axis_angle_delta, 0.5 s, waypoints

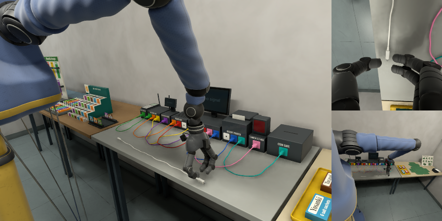R 324 -751 40, -7 -10 -99, 97 -26 -4, 23, tips 0 -24 159, 15 22 160, -15 22 160. Base. Camera -368 -1119 570, 77 56 -31, 57 -82 -9

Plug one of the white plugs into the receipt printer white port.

position: 0.4 1.2 -3.2; rotation: -0.33 0.03 0.94 0.2; gripper: 1.8; thumb: 0.0 0.1 0.0; index: 0.0 -0.1 -0.1; middle: 0.0 -0.1 -0.1
base: 0.0 0.0 0.0
